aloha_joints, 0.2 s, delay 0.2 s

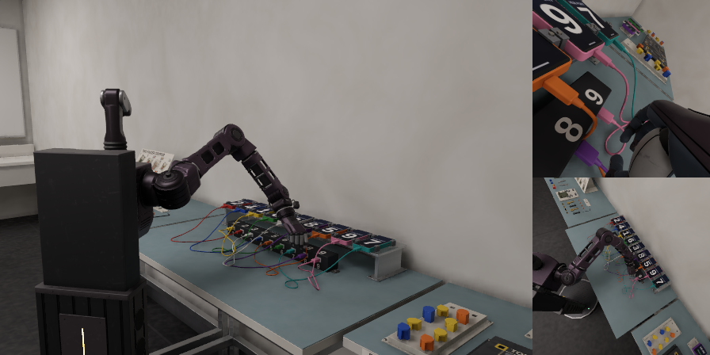R joints 120 16 139 97 -17 32 -65, 334 -510 66, 2 -2 -100, -71 -70 0, 8, tips 14 25 90, 15 54 91, 5 36 62, -8 34 56, -18 33 50. Torso joints 645. Base. Camera -1143 -647 569, 97 16 -17, 17 -99 1
[2.090, 0.278, 2.432, 1.692, -0.305, 0.558, -1.129, 0.10, 0.014, 0.025, 0.090, 0.015, 0.054, 0.091, 0.005, 0.036, 0.062, -0.008, 0.034, 0.056, -0.018, 0.033, 0.050, 0.645, 0.000, 0.000, 0.000]

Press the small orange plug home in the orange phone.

[2.057, 0.328, 2.457, 1.549, -0.318, 0.641, -1.185, 0.10, 0.014, 0.025, 0.090, 0.014, 0.055, 0.091, 0.005, 0.037, 0.062, -0.009, 0.034, 0.055, -0.018, 0.033, 0.050, 0.645, 0.000, 0.000, 0.000]
